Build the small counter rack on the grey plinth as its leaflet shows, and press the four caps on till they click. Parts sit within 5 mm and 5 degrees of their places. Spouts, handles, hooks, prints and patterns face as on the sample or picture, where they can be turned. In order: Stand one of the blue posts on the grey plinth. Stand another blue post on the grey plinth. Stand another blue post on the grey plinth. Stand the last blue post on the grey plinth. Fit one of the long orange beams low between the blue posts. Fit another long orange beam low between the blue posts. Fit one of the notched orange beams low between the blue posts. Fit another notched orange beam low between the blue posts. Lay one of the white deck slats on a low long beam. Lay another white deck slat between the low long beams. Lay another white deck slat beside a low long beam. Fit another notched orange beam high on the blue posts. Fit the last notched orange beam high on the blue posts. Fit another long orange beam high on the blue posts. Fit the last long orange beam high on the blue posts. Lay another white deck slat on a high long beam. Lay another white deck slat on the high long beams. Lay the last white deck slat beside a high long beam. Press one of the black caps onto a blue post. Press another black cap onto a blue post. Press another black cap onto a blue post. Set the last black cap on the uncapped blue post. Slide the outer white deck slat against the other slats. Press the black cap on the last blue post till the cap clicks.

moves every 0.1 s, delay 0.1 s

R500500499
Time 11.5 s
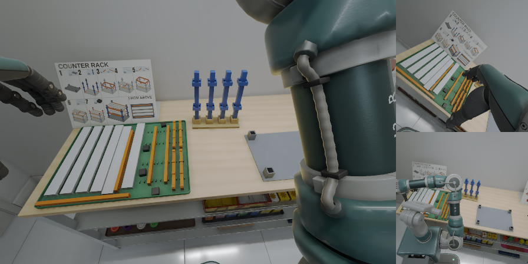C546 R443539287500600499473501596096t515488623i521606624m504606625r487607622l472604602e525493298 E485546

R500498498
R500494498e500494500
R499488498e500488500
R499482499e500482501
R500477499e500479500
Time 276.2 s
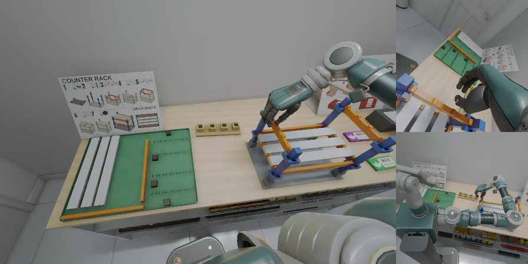C552 R565598338498600498401498483013t516535623i523563625m506562624r490540565l479539559e623554274 E481552

R459515507
R454521508
R450523508
R448524507
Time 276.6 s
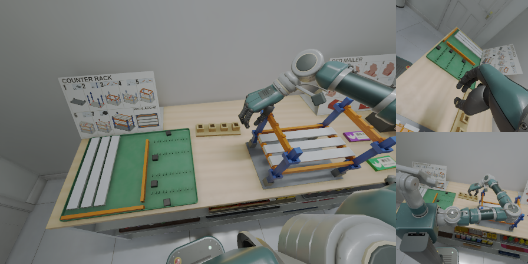C552 R550604341498600498401498483019t515531624i523564626m506564625r490540566l478539559e620552282 E481552

R447524504501501499500
R447524502
R447524501
R448524500
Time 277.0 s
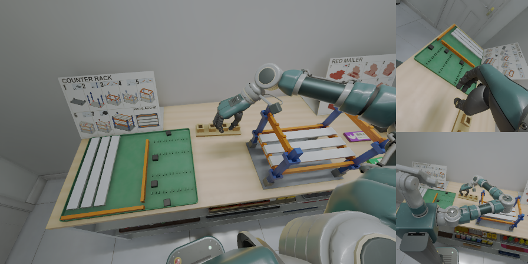C552 R526616343500600498401500484019t515530624i523564626m506564625r490541566l478539559e609552300 E481552

R448524499
R448524498
R447524495
R447524493
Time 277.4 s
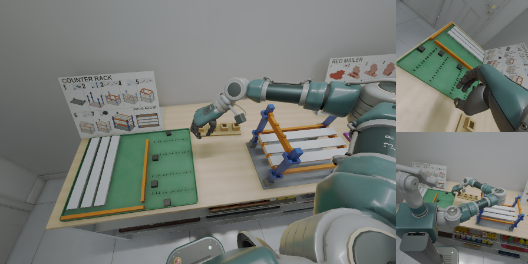C552 R506626343500600498401500484019t515530624i523564626m506564625r490541566l478539559e596555313 E481552

R448523491
R449523491
R448523489e447482530
R448524488500501500500
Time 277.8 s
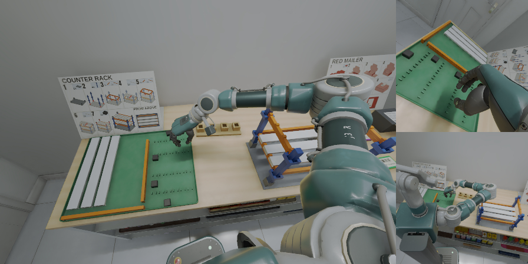C552 R487635340500600498401500484019t515530624i523564626m506564625r490541566l478539559e584558321 E481552

R449523489501501499500
R450525483
R451523483e449509511
R451524482e447508508
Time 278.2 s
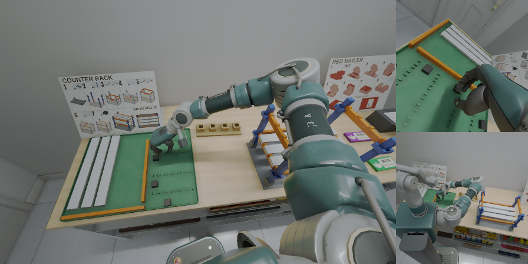C552 R465646334501600499401501485019t515530624i523564626m506564625r490541566l478539559e556556331 E481552

R452523483
R457522483
R467517487
R481515491501500500500
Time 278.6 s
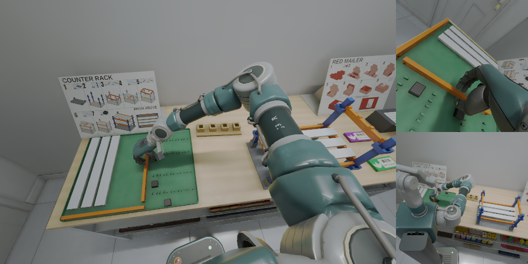C552 R448655328501600499401501485019t515530624i523564626m506564625r490541566l478539559e538560331 E481552

R492510496
R497505498
hold
hold
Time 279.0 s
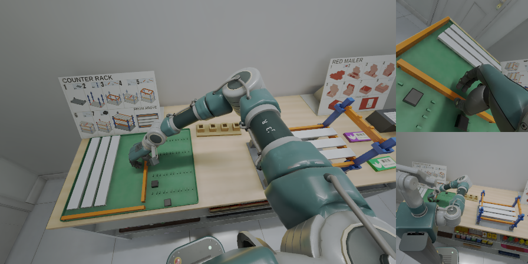C552 R446658327501600500401501485019t515530624i523564626m506564625r490541566l478539559e535562331 E481552

hold
hold
hold
R501499499
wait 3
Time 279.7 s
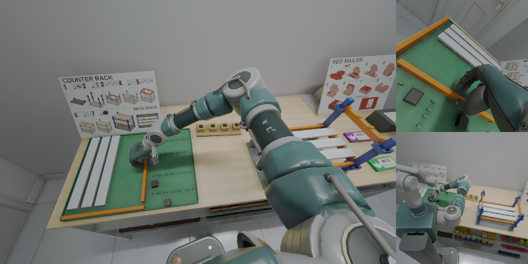C552 R446658328501600500401501485019t515530624i523564626m506564625r490541566l478539559e535562331 E481552

R499503499500501500500
R499507499
R500513498
R499515498e495511498
R499514498e495510498
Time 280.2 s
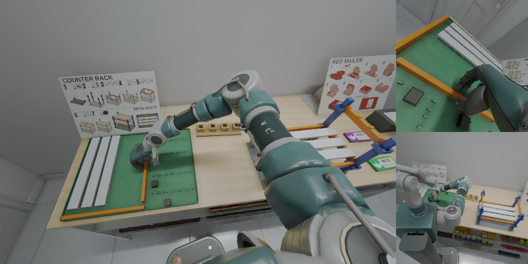C552 R446661328501600499401501486019t515530624i523564626m506564625r490541566l478539559e535564331 E481552

R499509498e498509498
R500505498
hold
R500500499
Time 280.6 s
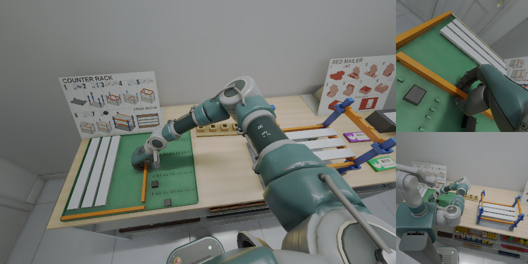C552 R446665328501600499401501485019t515530624i523564626m506564625r490541566l478539559e533567330 E481552

Rt500502500i500496500m500497500
Rt500505500i500494500m500495500
Ri500494500m500495500
Rt500504500i500494500m500495500
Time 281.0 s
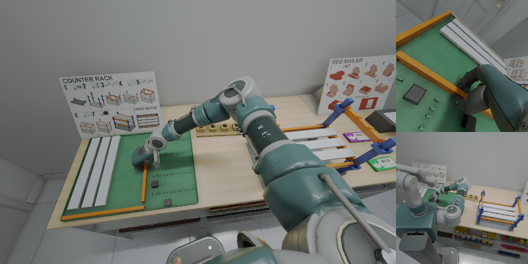C552 R446665328501600499401501485011t515534624i524559626m506560625r490541566l478539559e534567330 E481552

Rt500499500i500499499m500495500
Rt500500499i500497499m500499500
Rt501509497i499495498m500497498r500500499
Rt502518494i499491497m500494496r500500497l501500497
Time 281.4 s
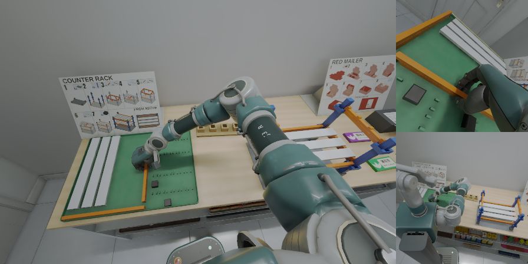C552 R446665328501600500401501485009t515533624i524557625m506557625r490541566l478539559e534567330 E481552

Rt502523492i498489496m500491495
R499497498r500500497
R499493498t502520493r500500497l501501498
R499487498l501501498
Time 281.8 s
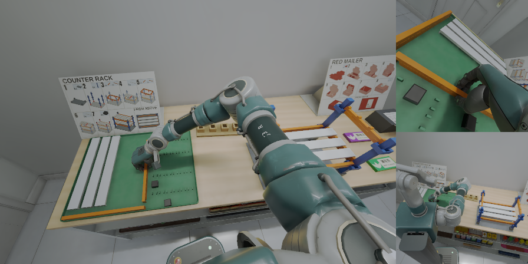C552 R446665327501600499401501485007t515535624i524556625m507557625r490540562l479539556e534567330 E481552

R500481498r500500497l500500498
R500475498l500500498
R500474498500500499500r500501497l500500498
R499481499
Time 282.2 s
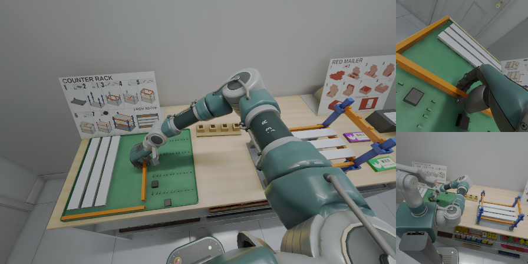C552 R446656328502600500401502486007t515535624i524557625m507557625r490541559l479540553e535560331 E481552

Rr500501498l500501498e498496501
hold
hold
R504494498t503520492r499501499l500501499
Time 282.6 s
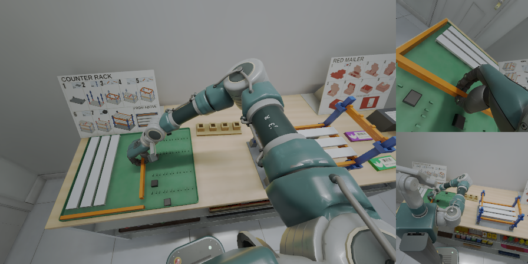C552 R446652328502600499401502486007t515535624i524557625m507557625r490541557l478541551e535557331 E481552

R510490499500502500500
R522483503500504500500
R533479506500505500500e537487501
R543475508500507500500e549487498
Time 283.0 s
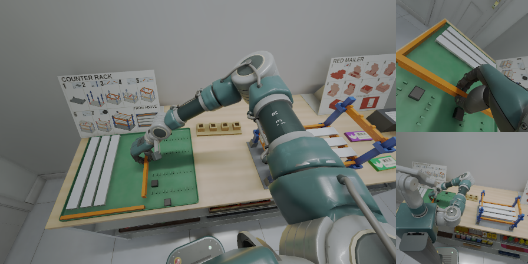C552 R454647329502600499401502490007t515536624i524557626m507557625r490542556l478542551e544551332 E481552

R548473509500508500500e558491494
R550472509500508500500e560490489
R549471509500508500500
R549473508500508500500
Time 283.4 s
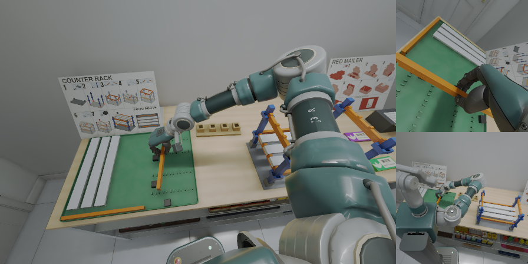C552 R471638333501600499400501500007t515536624i524557626m507557625r490542556l478542551e561547330 E481552

R548471509500508500500
R549472509500508499500e556498472
R549472510500508499500
R550472510500508499500
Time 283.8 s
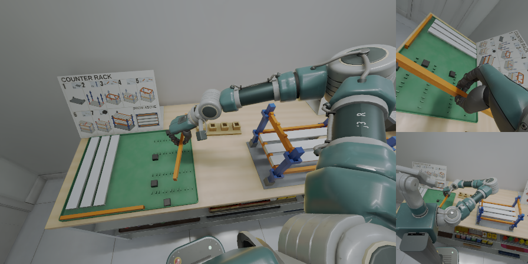C552 R491626338501600499401501512007t515536624i524557626m507557625r490542556l478542551e584544321 E481552

R549471510500508500500
R549471509500508500500
R549472509500509500500
R549472509500509499500
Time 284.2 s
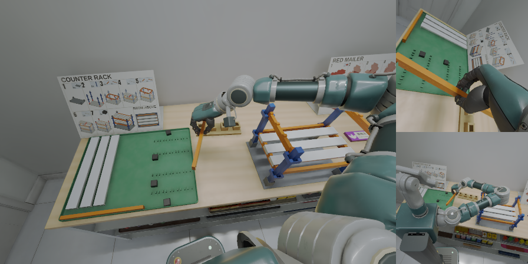C552 R511615342500600499403500523007t515536624i524557626m507557625r490542556l478542551e603545306 E481552

R549472510500509499500
R549471510500510499500
R549471510500513500500
R549471509500516500500
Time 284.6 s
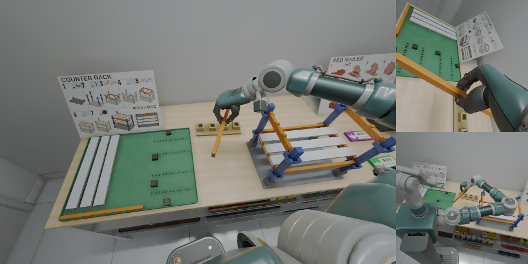C552 R534602347500600499408500539007t515536624i524557626m507557625r490542556l478542551e617549287 E481552

R549471509500518500500
R549472509500519500500
R550476510500520500500
R550482510500520500500e506514477
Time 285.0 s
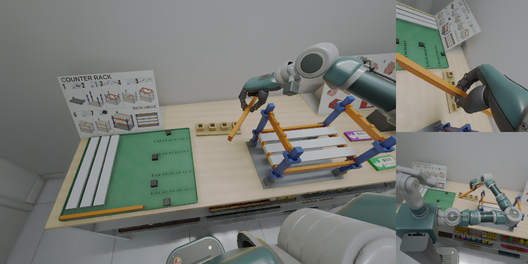C552 R552593351499600499419500559007t515536624i524557626m507557625r490542556l478542551e622553277 E481552

R550488510500520499500e505516480
R549493510500519499500
R549496510500519499500
R550497509501520500500
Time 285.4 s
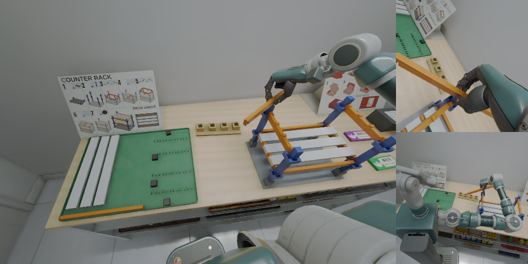C552 R572589356499600499438500579007t515536624i524557626m507557625r490542556l478542551e624559269 E481552

R550497509501520500500
R550497509501520499500
R549497509500519499500t504520493r500501500e500506496
R548497509500519500500e500505497
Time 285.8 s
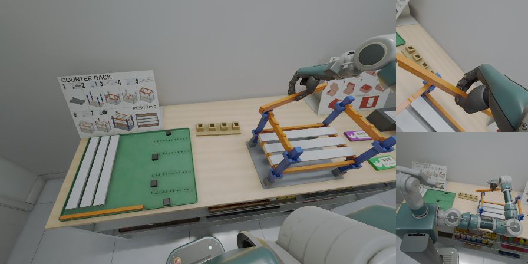C552 R593589361499600500463500593007t515536624i524557626m507557625r490542556l478542551e625561264 E481552

R545498509501518500500
R537500507501515499500
R527501504500511499500
R515505502500506499500
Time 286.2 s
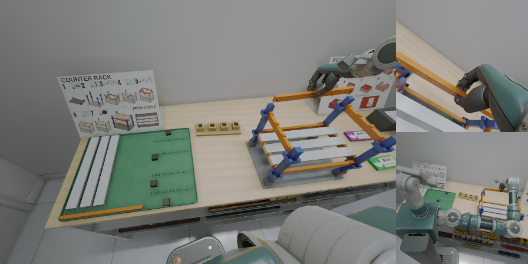C552 R610589364499600500485500599007t516536624i524557626m507557625r490543556l478542551e625562263 E481552

R506509500500503499500
R500507499
hold
R498499499501500500500
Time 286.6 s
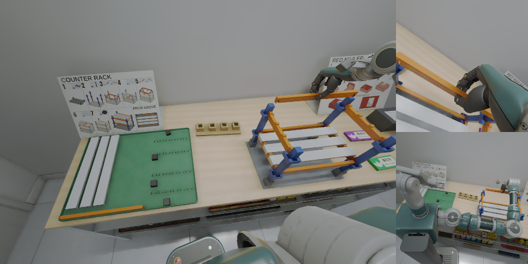C552 R613592365500600500490500599007t516536624i524557626m507557625r490543556l478542551e625562262 E481552

hold
hold
R499498498
hold
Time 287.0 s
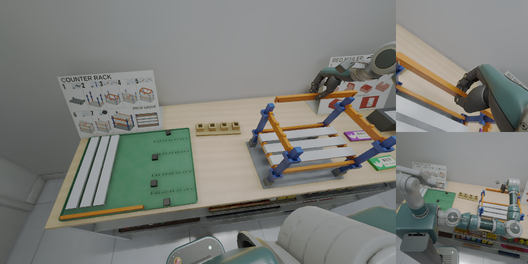C552 R613592365500600500490499599007t516536624i524557626m507557625r490543556l478542551e625562262 E481552

hold
R499498497
hold
R499498498
hold
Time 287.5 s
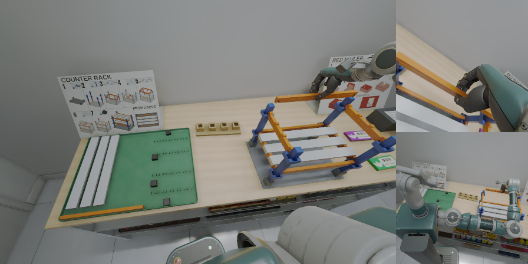C552 R613592365500600501490499599007t516536624i524557626m507557625r490543556l478542551e625563262 E481552

hold
R499499500500499499500
R500500501499498498500
R500503500
R499506499500499499500
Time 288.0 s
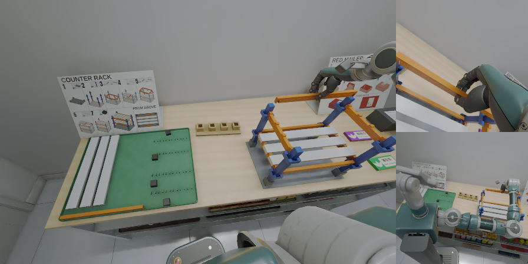C552 R613592365501600500488500599007t516536624i524557626m507557625r490543556l478542551e625562263 E481552

R497506498
R496505498
R497505498
R499507499500500501500
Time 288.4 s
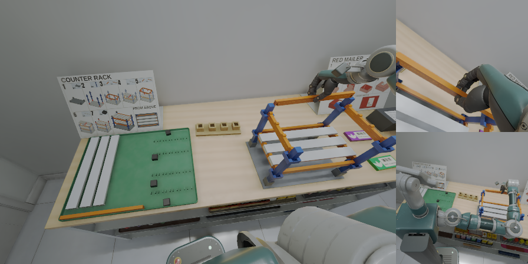C552 R613595365502600500488500599007t516536624i524557626m507557625r490543556l478542551e625562262 E481552

R500509499500500502500
R501511498500500502500
R501511498500500502500e500503498
R500512498e500503499
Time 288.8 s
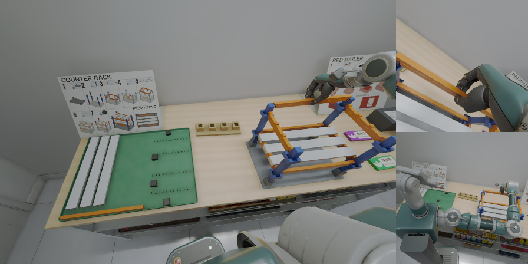C552 R613599365500600500487500599007t516536624i524557626m507557625r490543556l478542551e625562261 E481552

R499511499e500502499
R499510498e500501499
R499508498e500501499
R499507498e500500499
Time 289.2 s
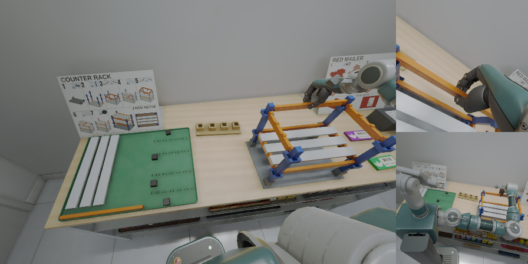C552 R613605365499600500488500599007t516536624i524557626m507557625r490543556l478542551e625563260 E481552

R499506499e500500501
R499503499e500500500
Re499502503
hold
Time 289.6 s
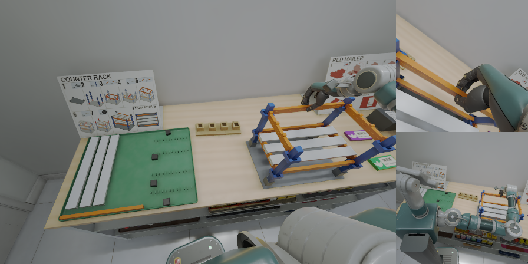C552 R613607365499600500488500599007t516536624i524557626m507557625r490543556l478542551e625563260 E481552

hold
R499500498
Rt502515494i498492497m499493497
Rt501505498i499497499m499498499
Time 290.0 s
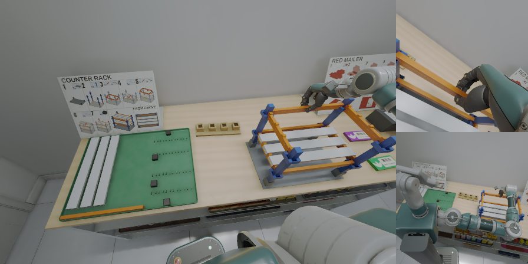C552 R613608365498600500487500599007t516536624i524557626m507557625r490543556l478542551e625564260 E481552

Rt500499500i500501500m500501500
Rt500499500i500501500m500501500
Rt500499500i500502500m501502500
Rt500498500i500502500m500502500
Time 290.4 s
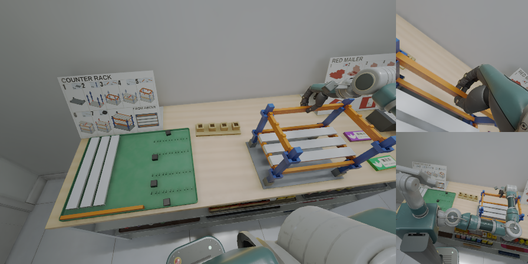C552 R613608365498600500487500599011t516533624i524559626m507559625r490543556l478542551e625564260 E481552

Rt500495500i500506500m500505500r500499501l500499501
Rt500494500i500508500m499507500r500500503
Rr500499504l500499504
hold
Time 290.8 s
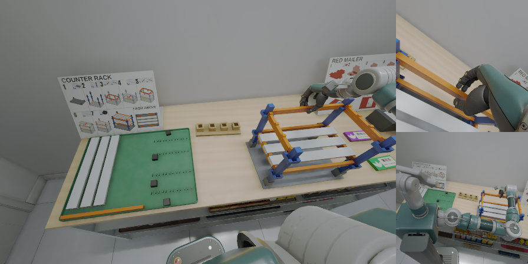C552 R613608365498600500487500599023t515528624i524566626m507565625r490542558l478541552e625564260 E481552

Rr500497504l501499506
Rr500498504
R499498499r500498503l501499504
R499493499r500500502
